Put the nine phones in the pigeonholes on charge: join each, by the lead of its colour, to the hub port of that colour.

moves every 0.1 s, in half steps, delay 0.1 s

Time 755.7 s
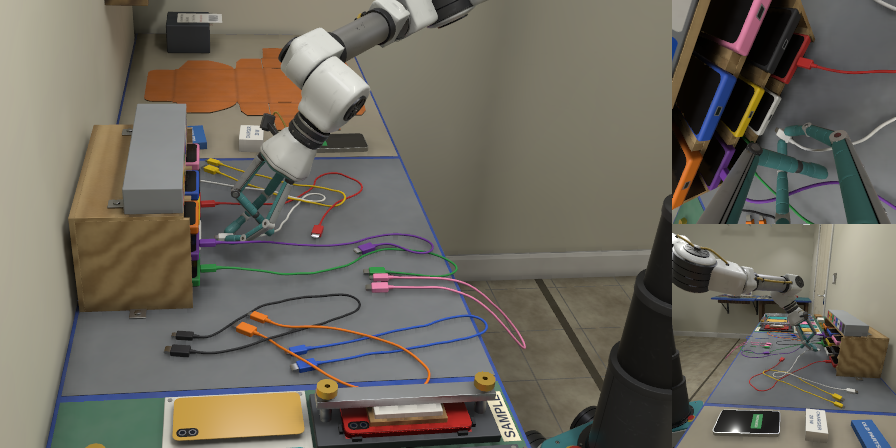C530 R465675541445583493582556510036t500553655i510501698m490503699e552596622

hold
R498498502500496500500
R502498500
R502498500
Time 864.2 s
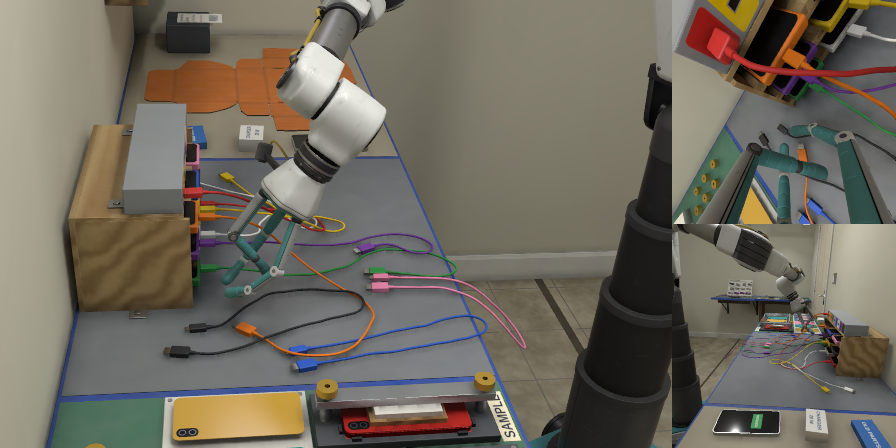C530 R470669495444582486579557520046t500553655i515509700m485509699e523582590

R500510500500498500500
hold
hold
hold
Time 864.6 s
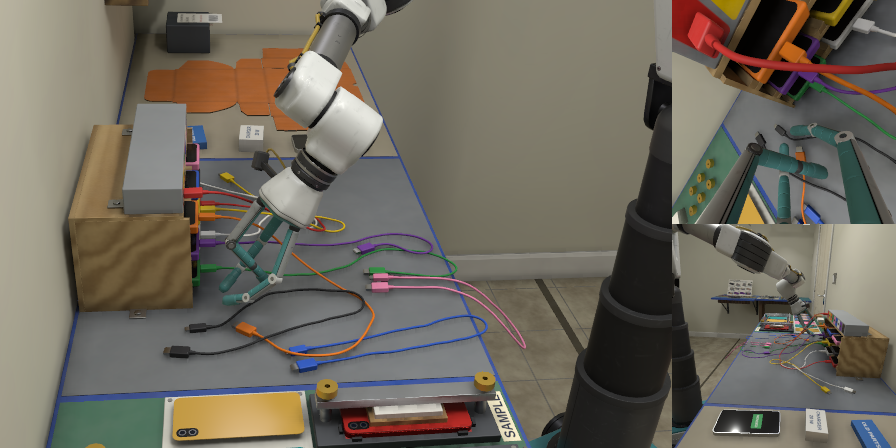C530 R470671496444582486579557521046t500553655i515509700m485509699e523583590

hold
R493504493
R484512484
R470524474
R463530467
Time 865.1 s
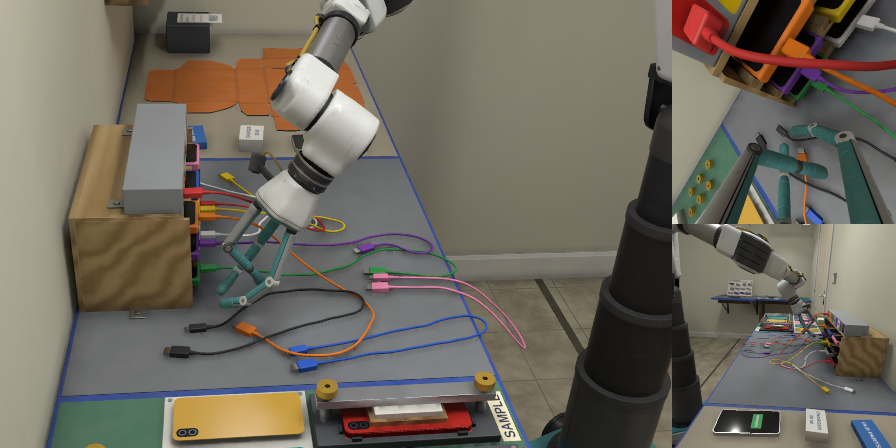C530 R468672495445582486579557521046t500553655i515509700m485509699e523583589

R465536469
R472536476
R484534486
R493530491
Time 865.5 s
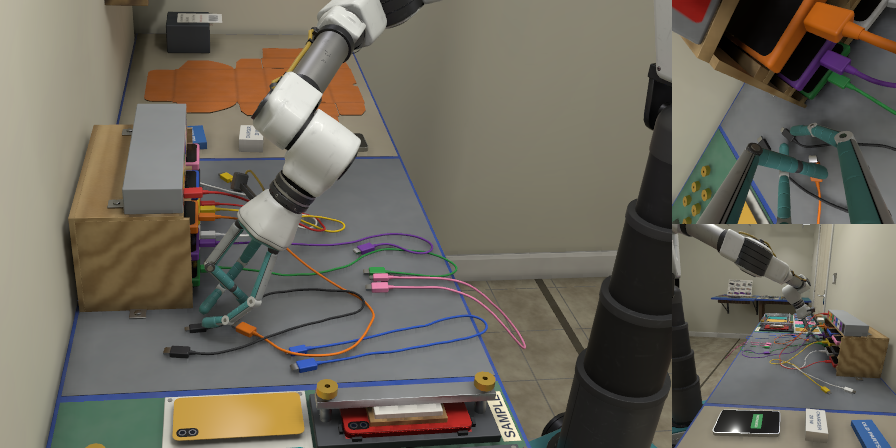C530 R462678490445582486579557521046t500553655i515509700m485509699e525586581

R499524496
R502520498
R504514499500502500500
R502512500
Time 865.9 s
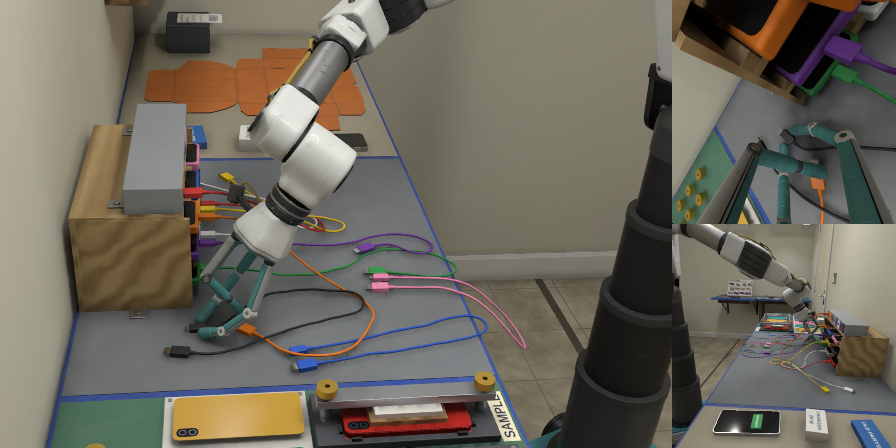C530 R462681490444582486579557521044t500553655i515507699m485507699e526588580

Ri500503501m498503502
R500510500500500500500i499506502m498505503
Ri499509502m496508503
Ri498511503m495510504
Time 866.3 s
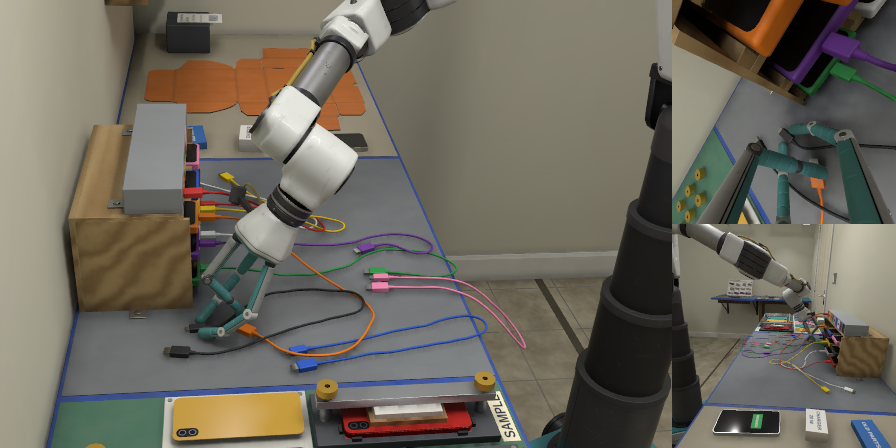C530 R462681489444582486579558520044t500553655i516507699m486507699e526588579

Ri497513502m493511504
hold
Ri491496500m508495500
Ri486493499m512493499
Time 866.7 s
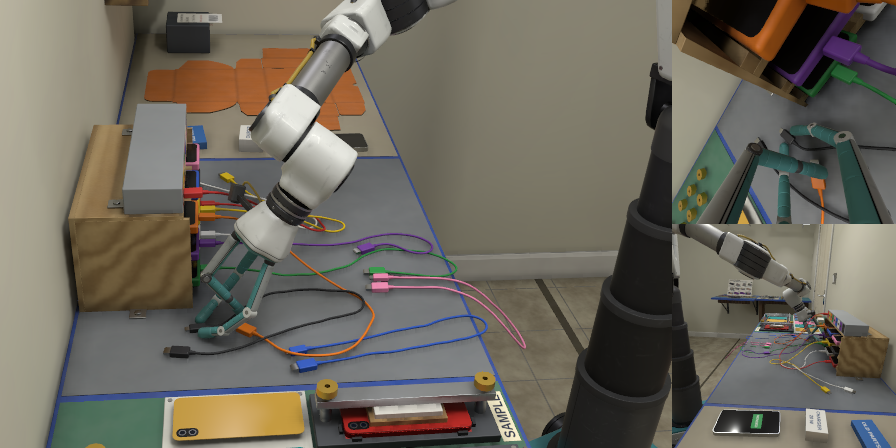C530 R462681490444582485579558520045t500553655i515508700m485509700e526588579

hold
Ri494502501m505501501
Ri496505501m504504501
Rt500500499i496506501m504505501
Ri497506501m503505501
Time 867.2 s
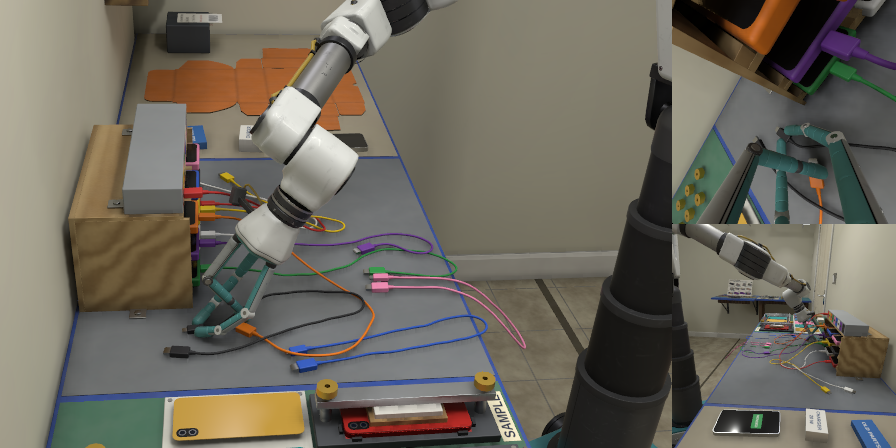C530 R462682489444582485579558520037t500553654i511501701m490502701e526588579

Rm502505501
Ri498506501m501504501
Ri499506501
Rm500504501
Rt500500501i500506502m499504502
Ri501506502
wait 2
Ri490502497m508502497
Ri485503495m513503496
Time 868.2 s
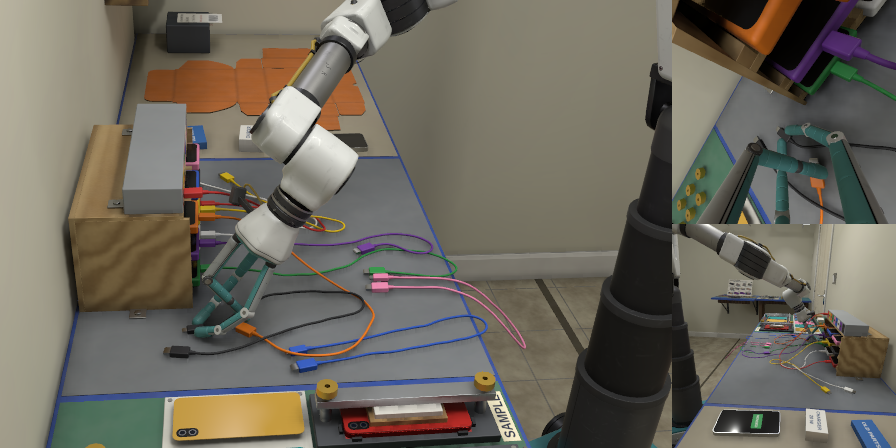C530 R462682489444582485579558520037t500553654i511502701m490502701e526588579

Ri481504493m517504494
Ri477506493m521505494
Ri474505492m526505493
Ri473505493
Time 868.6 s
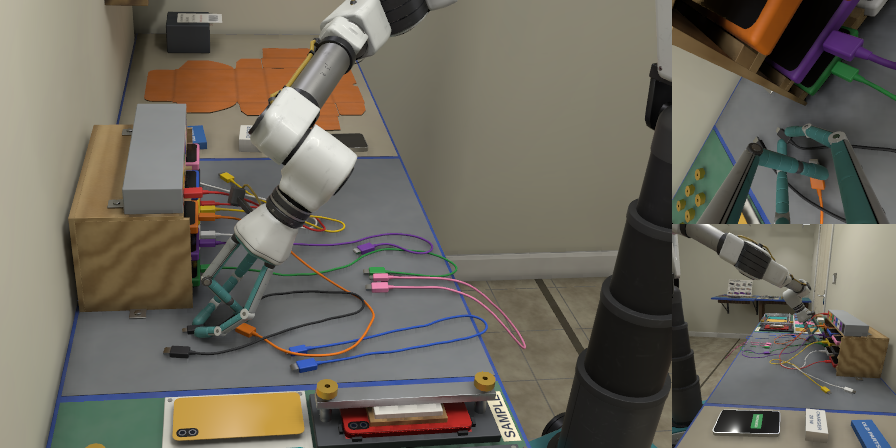C530 R462682489444582485579558520037t500553654i510503699m489503699e526588579

Ri473505493m526506494
Ri473505493m526506494
Rm526506495
Ri472504492m527505494
hold
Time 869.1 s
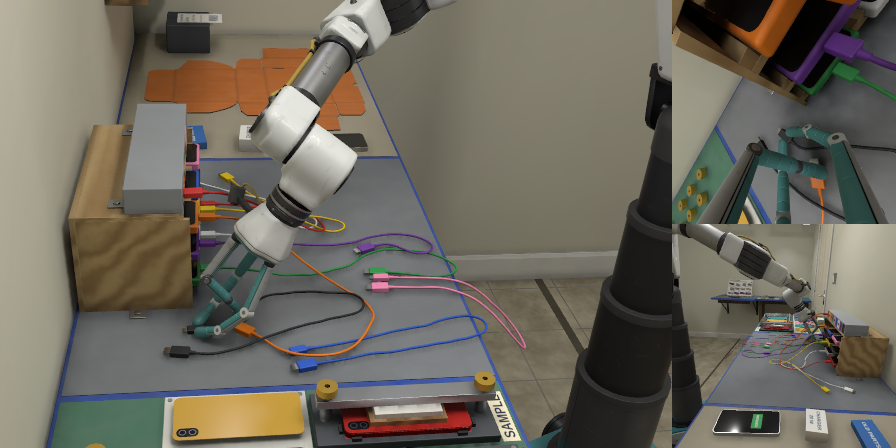C530 R462681489444582485579558520037t500553654i510505701m490504701e526588579

hold
Ri505503500m495503500
Ri509505500m491505500
Ri512508500m488508500
Ri513512503m486512503
Ri514515505m486515505
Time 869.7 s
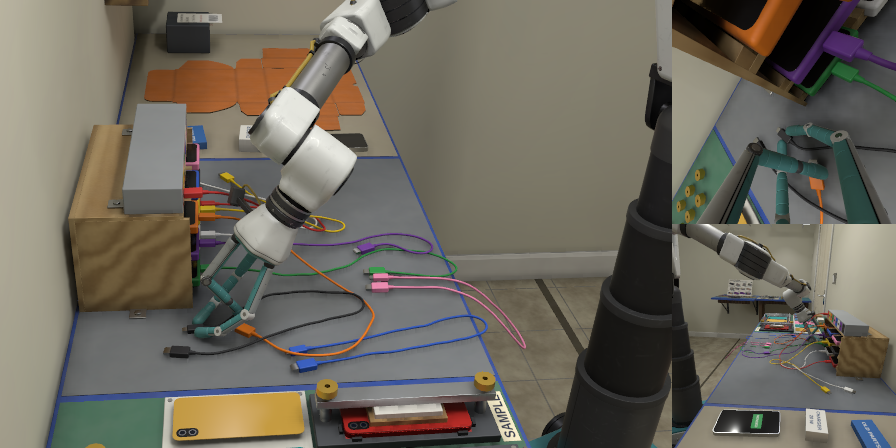C530 R462682489444582485579558520040t500553654i513504698m487504698e526588579

Ri510514505m491514505
hold
hold
hold
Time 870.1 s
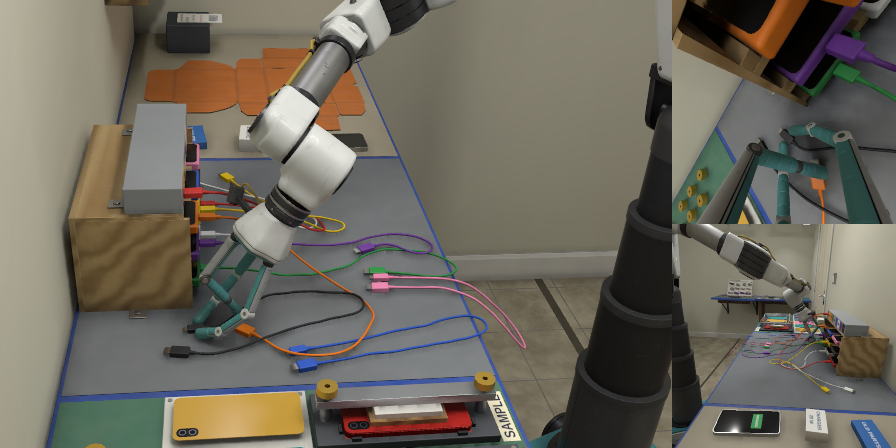C530 R461681489444581485579558520043t500553654i514507700m486507700e526588579

R507502503e496494501
R507492503
R504486501502504500500
R504484499502506500500
R501488496500510500500i496494500m504495500
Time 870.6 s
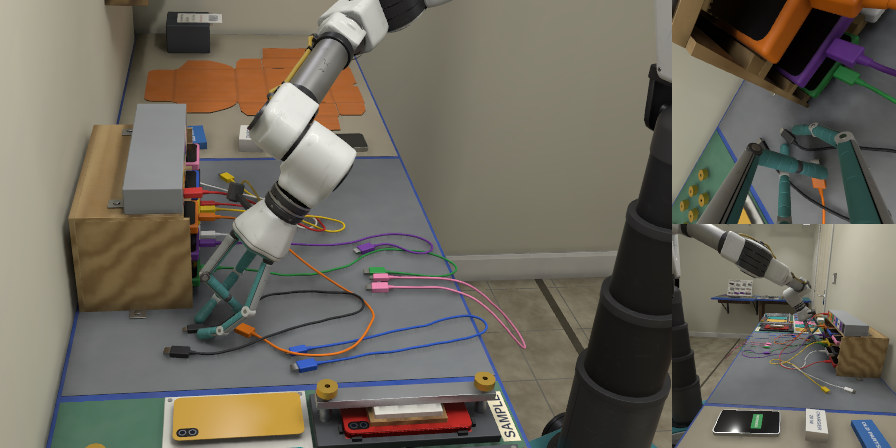C530 R461680489444582486579558520053t500553654i519513702m482513702e525586579

R501492492500510500500i490487499m509488499
R499496492i490487498m510487498
R499500494i499500498m501499498
R500504498i504506499m496505499
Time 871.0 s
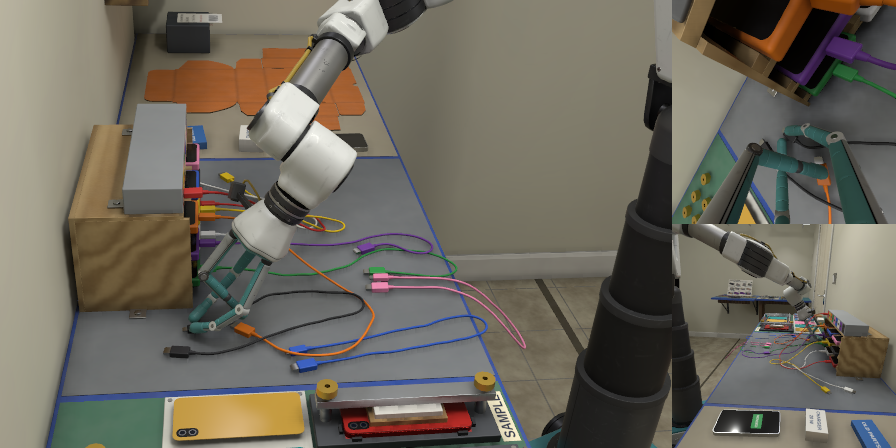C530 R461679489443582489580558516036t500553654i510502700m490502700e525586577

Rm495506500
Ri503503500m497504500
R504498499
Ri501501500
R504502499
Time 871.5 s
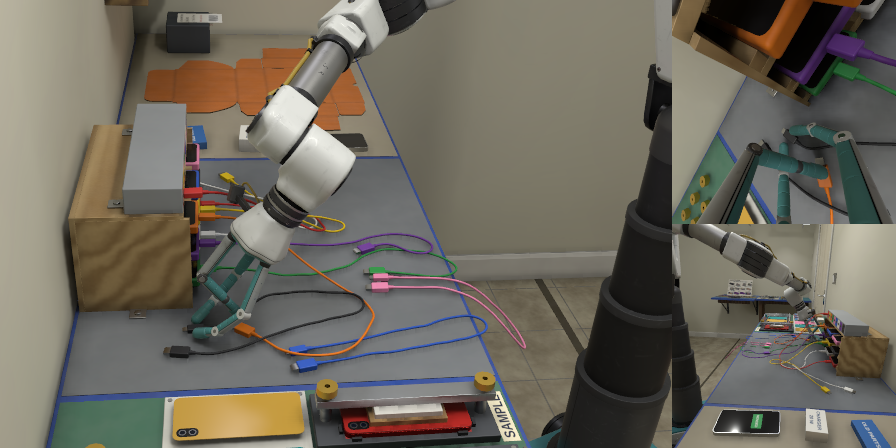C530 R461680488443582489580558516045t500553654i515508700m485508700e526587577

R504510501
R504514499
R504514499
Ri500502500m499502500
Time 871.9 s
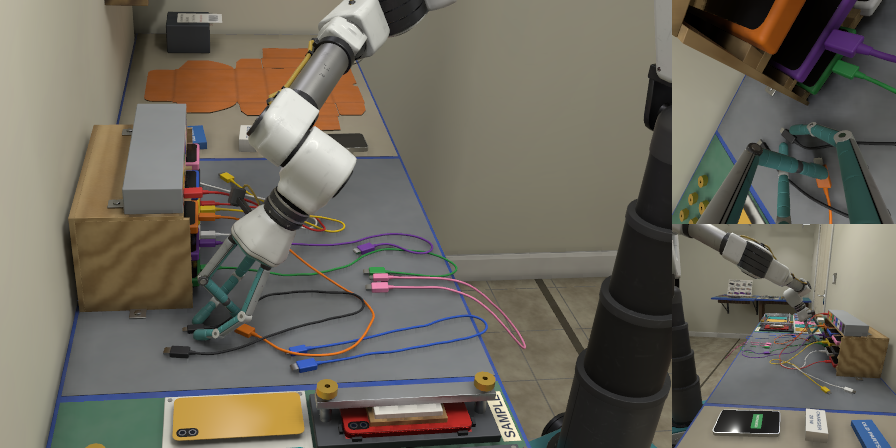C530 R461681488443582489580558516045t500553654i516507700m485507699e526587576

R502510500i499504500m498504500
R500510500i499507500m498506501
Ri498509501m497508502
Ri498511502m496510503
Ri497513502m496512503
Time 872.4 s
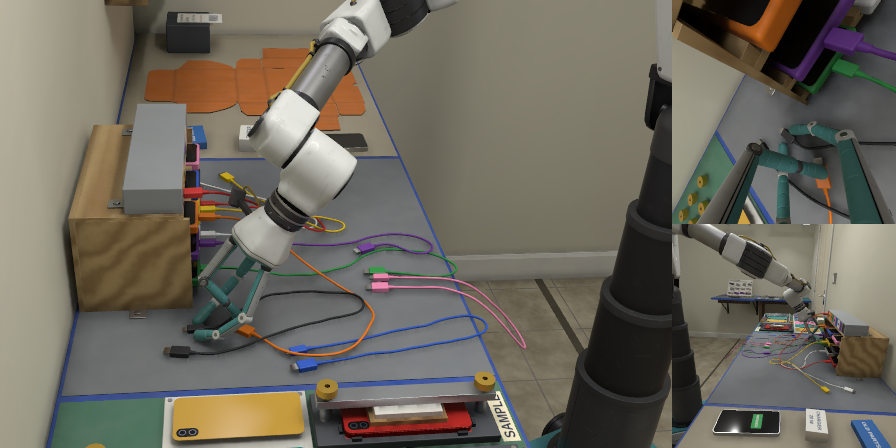C530 R461681488443581489580558516045t500553654i516507698m485507698e526588576

hold
hold
Ri496497501m504497501
Ri479487491m521487491
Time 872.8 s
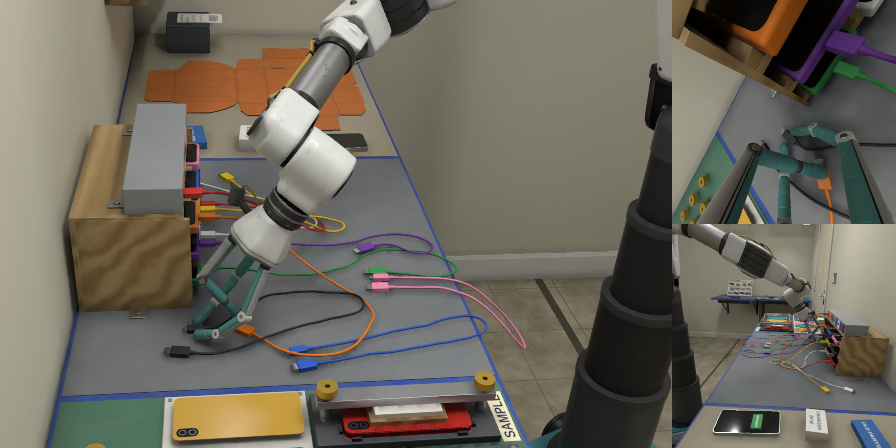C530 R460681488443581489580558516046t500553654i515509699m485509699e526587576

hold
Ri483495493m517494493
Rt500499503i484500495m516500495
Rt500499505m516500495
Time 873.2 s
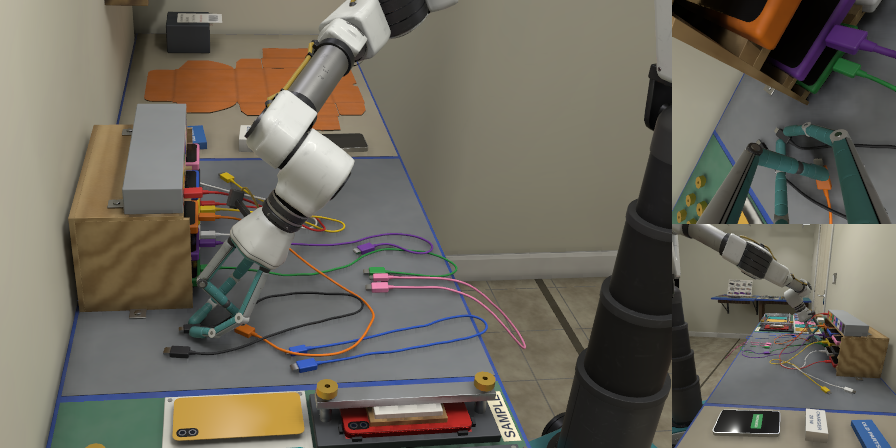C530 R461682488444582489580557516036t500554652i510500697m490500696e526588575

Rt500499506
hold
hold
hold
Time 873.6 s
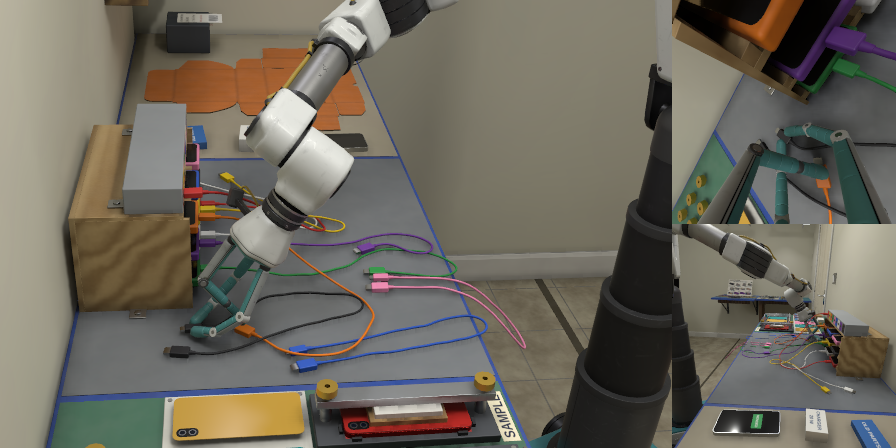C530 R461682488445583489581556516037t500554655i510501697m490501697e526587576

R502500500
R504492499
R504478497
R504464497t500499498
R506444497500502502500t500499495
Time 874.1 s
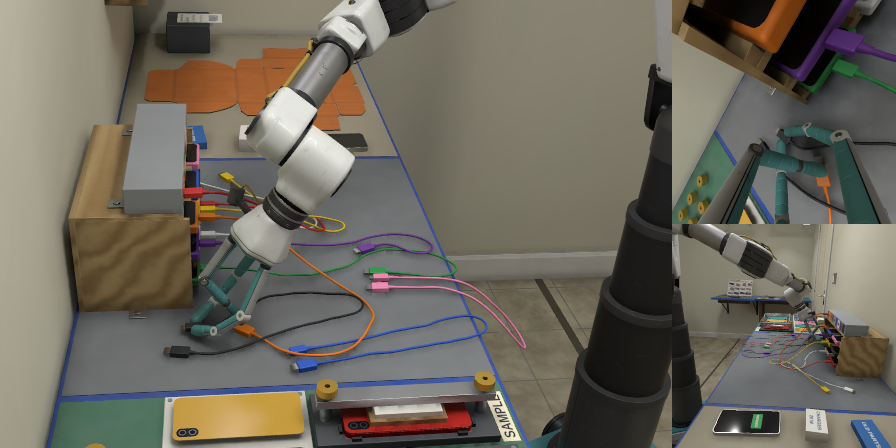C530 R461681488444582489581557516036t500553658i510501697m490501697e526587576

R512426498500504500500t500500497
R520412501500508500500
R529404508500512500500
R538394513500516502500
